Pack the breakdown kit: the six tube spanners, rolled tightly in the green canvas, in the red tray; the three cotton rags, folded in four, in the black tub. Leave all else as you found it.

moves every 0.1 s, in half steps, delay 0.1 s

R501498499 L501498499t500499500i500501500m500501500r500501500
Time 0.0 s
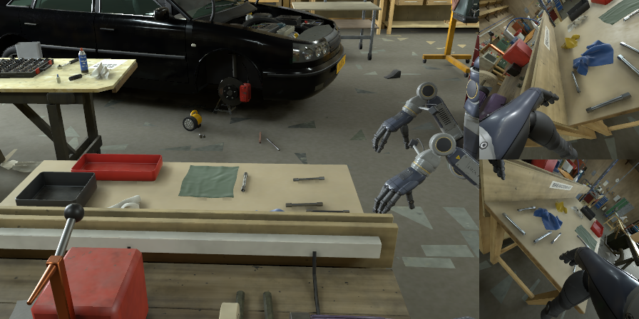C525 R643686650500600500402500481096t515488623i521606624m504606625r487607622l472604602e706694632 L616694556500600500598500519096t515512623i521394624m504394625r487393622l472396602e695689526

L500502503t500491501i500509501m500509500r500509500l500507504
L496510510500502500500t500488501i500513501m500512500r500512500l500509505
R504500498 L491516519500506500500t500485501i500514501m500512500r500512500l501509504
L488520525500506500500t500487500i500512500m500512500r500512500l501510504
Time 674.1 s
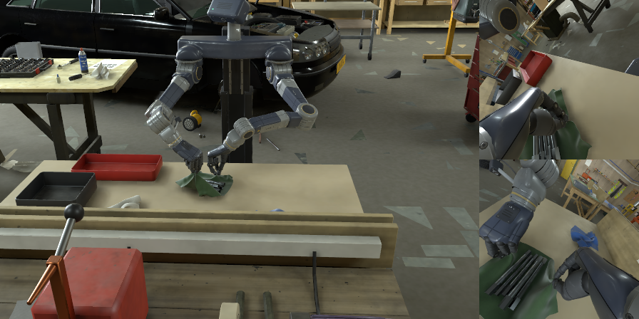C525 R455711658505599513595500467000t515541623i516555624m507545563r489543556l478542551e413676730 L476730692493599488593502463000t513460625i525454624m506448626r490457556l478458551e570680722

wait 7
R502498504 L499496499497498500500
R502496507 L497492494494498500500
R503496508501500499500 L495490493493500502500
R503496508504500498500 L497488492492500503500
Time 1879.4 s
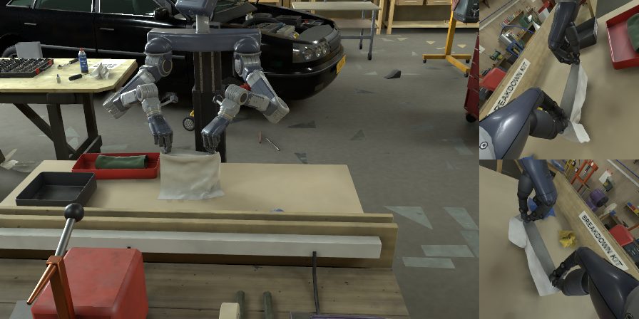C525 R428696672500600500552499415000t515541625i526546624m508551625r490543556l478542551e364675748 L472696670500600500580500559000t518461624i523450626m506453626r490458556l478459551e540679738

R502542545 L503540547
R505542545 L505540545
R503542547 L502542545
R502540545 L502542545
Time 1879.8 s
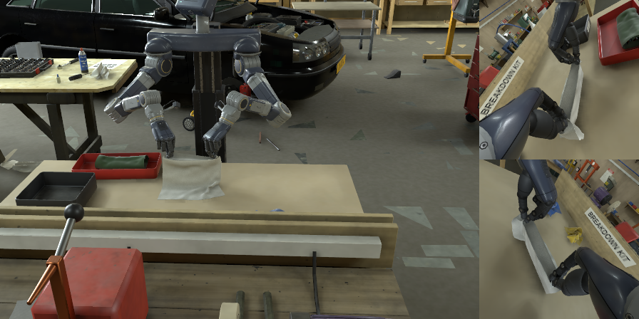C525 R429706682500600499552499415000t515541625i526546624m508551625r490543556l478542551e362684757 L473705680500600500580500559000t518461624i523450626m506453626r490458556l478459551e543688746

R502540545e494528536 L503540547
R503542547 L503540547
R503542547 L505542545
R503540547 L503542544
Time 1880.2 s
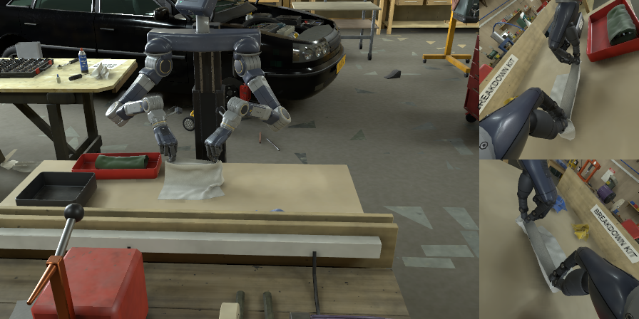C525 R429715692500600500553499415000t515541625i526546624m508551625r490543556l478542551e361691766 L473715689500600500580500559000t518461624i523450626m506453626r490458556l478459551e544696756

R503540547 L502542545
R503540547 L503540547e498528552
R502540548 L503538549e495528555
R502536551 L503536552e488530560
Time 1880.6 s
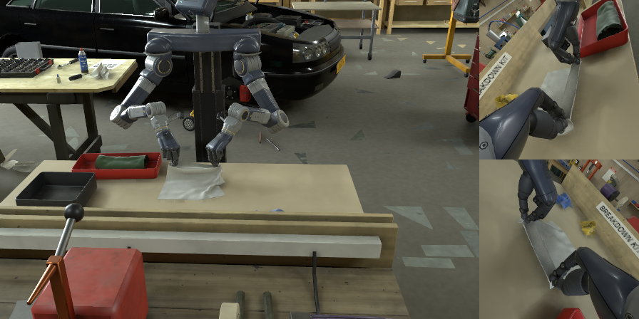C525 R430724702500600500552499415000t515541625i526546624m508551625r490543556l478542551e363699778 L474724699500600500580500559000t518461624i523450626m506453626r490458556l478459551e543703769

R503532552 L503532552501500499500
R502528551e503514549 L505528551
R502524545e500510544 L503524547
R503518535 L501518537
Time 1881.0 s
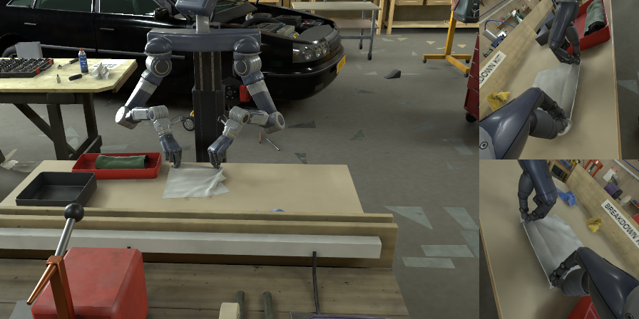C525 R430731713500600499553499415000t515541625i526546624m508551625r490543556l478542551e364703790 L475731710500600500580500559000t518461624i523450626m506453626r490458556l478459551e538710783

R502512524 L502512524
R500506511 L500506511
R500500506
hold
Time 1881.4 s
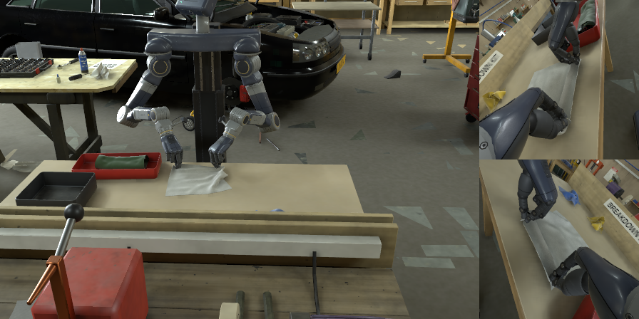C525 R431733717500600500552499415000t515541625i526546624m508551625r490543556l478542551e364703793 L475733714500600500580500559000t519460624i523450626m506454625r490458556l478459551e535711787

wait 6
R501500501 L501500501
hold
hold
hold
L501498501t500476489i498512495m499509493
L501496501t498493496i500498499m500494498r500502502l500500502
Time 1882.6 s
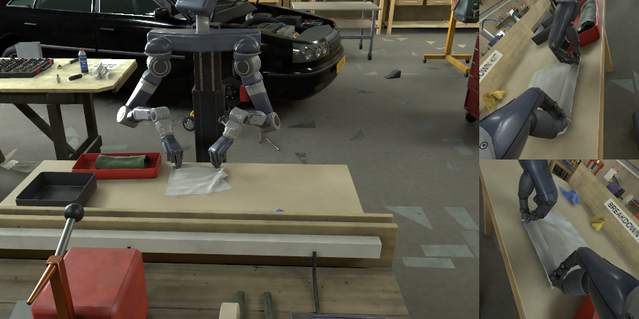C525 R431733717500600500553500415000t515541625i526546624m508551625r490543556l478542551e365703793 L475733714501600500580499559000t519460624i523450626m506454625r490458556l478459551e536711787

L500496503499500501500t496513500i501482500m501479501r500502507l501503505
Lt496521500i500480500m501475501r500502509l500502504
Lt497523501i499479499m500477500l500501503
Lt499512501i499489500m500489500r500499503l500500502
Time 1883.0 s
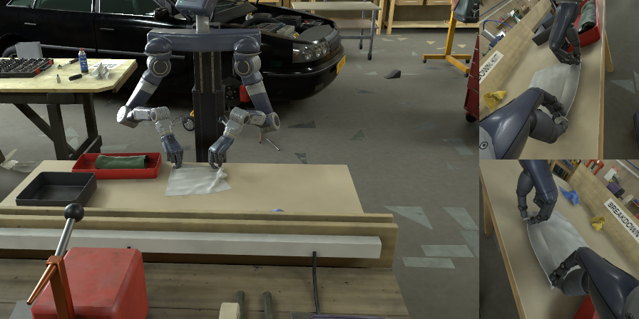C525 R431733717500600500553500415000t515541625i526546624m508551625r490543556l478542551e365703793 L475733714500600500580500559026t516474624i524432626m506432625r490460564l478461556e535711787

Lt500503500i499496500r500500501
Lr500500501l500500502
Lt500499500
Ll501500502
hold
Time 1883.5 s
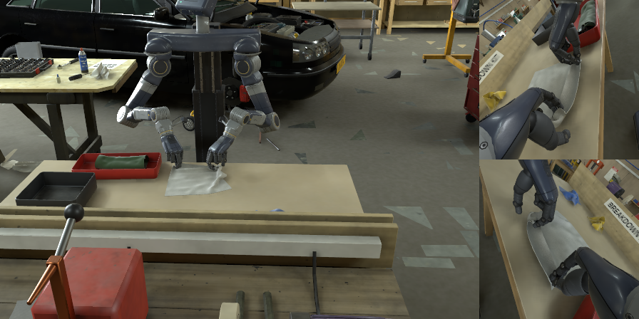C525 R431733717500600500553500415000t515541625i526546624m508551625r490543556l478542551e365703793 L475733714500600500580500559040t515481624i523425626m506425625r490460566l479461559e535711787

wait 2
L503490500
L504480498
L506472500501500499500
L508466500
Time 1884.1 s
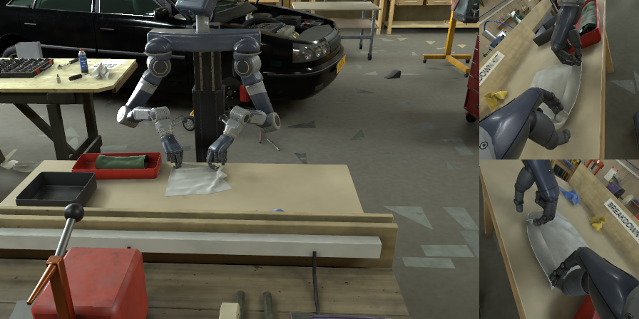C525 R431733717500600500553500415000t515541625i526546624m508551625r490543556l478542551e365703793 L475730714500600500580500559040t515481624i523425626m506425625r490460566l479461559e537710784

L513466498500496500500
L515468498500494500500
L518468498500494500500
L517468496500492500500
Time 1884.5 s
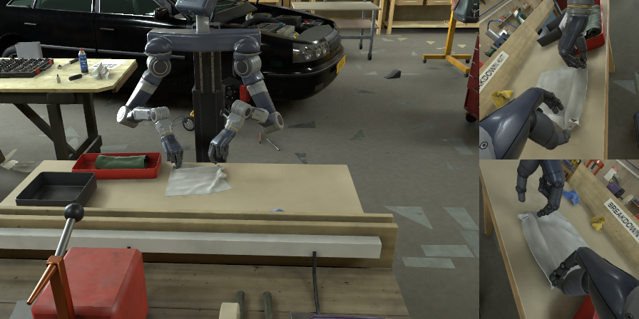C525 R431733717500600500553500415000t515541625i526546624m508551625r490543556l478542551e365703793 L478723713501600500579499562040t515481624i523425626m506425625r490460566l479461559e540708781

L517470496500492500500
L515474498500494500500
L511480500500496500500
L507486501
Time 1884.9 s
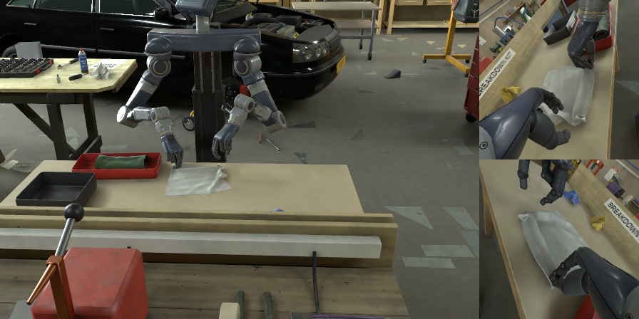C525 R431733717500600500553500415000t515541625i526546624m508551625r490543556l478542551e365703793 L482717712500600500575499566040t515481624i523425626m506425625r490460566l479461559e542707778

L504492501500498500500
hold
hold
hold
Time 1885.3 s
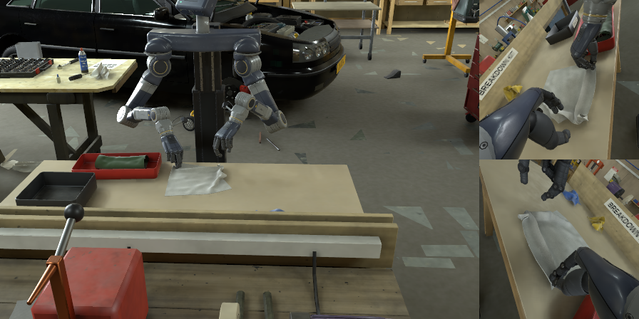C525 R431733717500600500553500415000t515541625i526546624m508551625r490543556l478542551e365703793 L482715712500600501575499567040t515481624i523425626m506425625r490460566l479461559e543706778

hold
Lt500501500i500499500m500501500
Lt500508501i499491501m499511495
Lt500519501i496480501m499523480
Lt500526499i495477499m499528461
Lt500523498i494479497m500518457
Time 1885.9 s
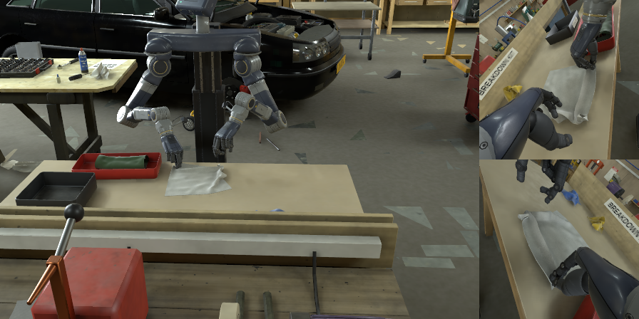C525 R431733717500600500553500415000t515541625i526546624m508551625r490543556l478542551e365703793 L482715712500600501575499567055t515498625i520406627m505450603r490460566l479461559e543706778

Lm501507475
Li497495498m501501489
Lm501500496
Lm500500497
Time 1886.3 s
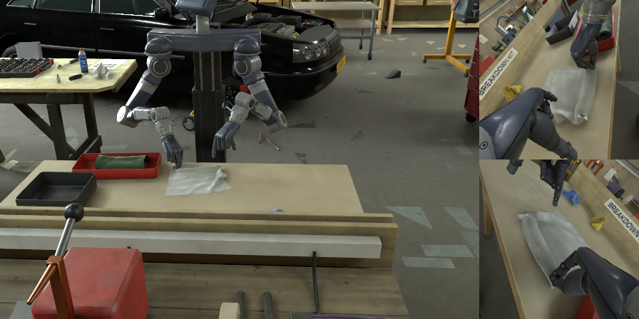C525 R431733717500600500553500415000t515541625i526546624m508551625r490543556l478542551e365703793 L482715712500600501575499567070t515512623i515395624m506456576r490460566l479461559e543706778

Li500499500
Lt500492501i500507502
L499500504500504500500t500484501i500519502
L497502506499508501500t500485501i500516501
L498504509499512501500t500488500i500511500
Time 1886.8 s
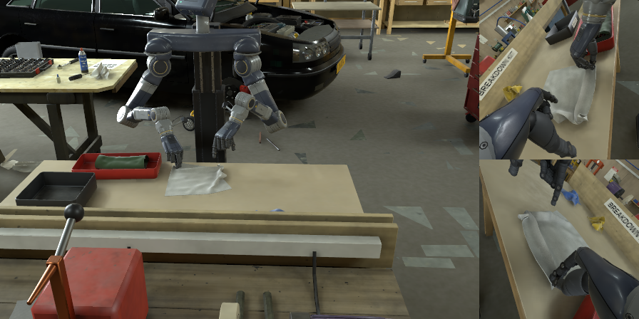C525 R431733717500600500553500415000t515541625i526546624m508551625r490543556l478542551e365703793 L482716712500600500576500565052t515500624i515408626m506457574r490460566l479461559e543706778

L496504510500516500500t500487500i500511500
L496504510500518500500t500486500i500512500
L493504510500518500500t500488500i500511500
L493504510500518500500t500490500i500512500e510492495
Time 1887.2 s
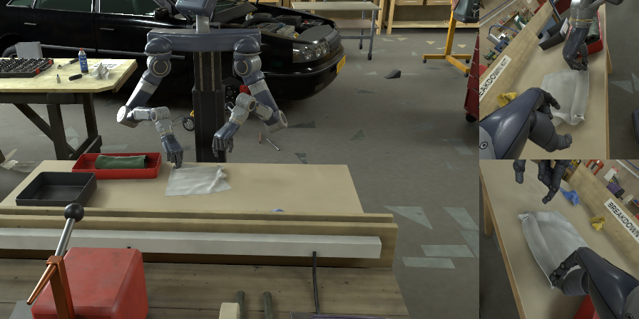C525 R431733717500600500553500415000t515541625i526546624m508551625r490543556l478542551e365703793 L481717714500600500583500555029t515484624i515422626m506457574r490460566l479461559e543706778

L495504512500518500500t500492500i500505500e511492497
L496504510500516500500t500498500i500506500
L495504512500516500500t500497500
L495504512500518500500t500498499i500505499
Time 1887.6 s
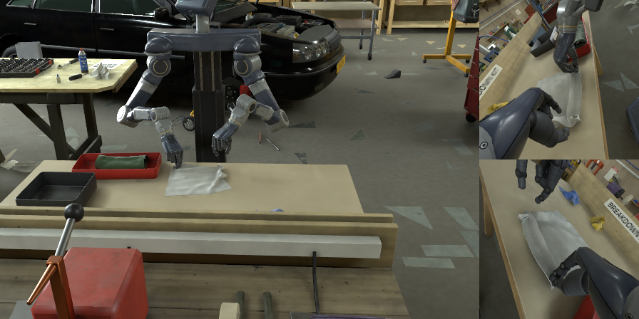C525 R431733717500600500553500415000t515541625i526546624m508551625r490543556l478542551e365703793 L480718716500600500590500544018t515477625i515431626m506457574r490460566l479461559e545705777

L493504510500518500500t501489498i501512497m500500498r500500498l500500498
L493504510500516500500t500498499i500503499m500499500r500500499l499500500
L496504510499516501500t500494499i500506499m500500499r500500498l500500499
L496504510499518501500t499504501i499494501m500500501r500500501l500500501
